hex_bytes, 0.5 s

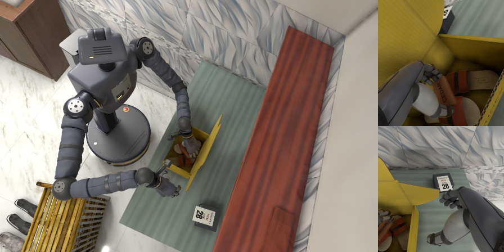R 128 1115 145, 26 87 41, 66 15 -73, 77, tips 15 1 125, 21 92 125, 4 92 125, -13 93 121, -27 94 107. L 231 1303 339, 0 100 1, -57 -1 82, 65, tips 16 -5 125, 21 -86 125, 4 -86 125, -13 -84 122, -28 -83 109. Base. Camera 2190, 17 92 35, 98 -18 0

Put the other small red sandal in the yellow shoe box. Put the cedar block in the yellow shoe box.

8008008008008008003488008008008008008008008008008008008008008008007FD800991800800800792800800800800800800800800800800800800800800800800800800
